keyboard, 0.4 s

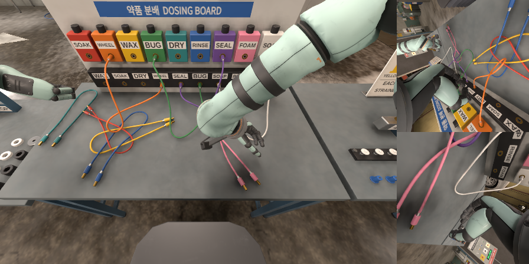R 180 383 221, 66 59 -45, 37 27 89, 25, tips 12 11 104, 15 48 92, 3 49 105. L -347 252 319, -1 60 80, -95 -27 18, 0, tips 15 -31 91, 15 -48 92, 5 -37 63. Base. Head 0 45. Camera 1328, 0 81 58, 100 0 0

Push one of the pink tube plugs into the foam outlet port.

R> a10 f36 s23 e20 x1
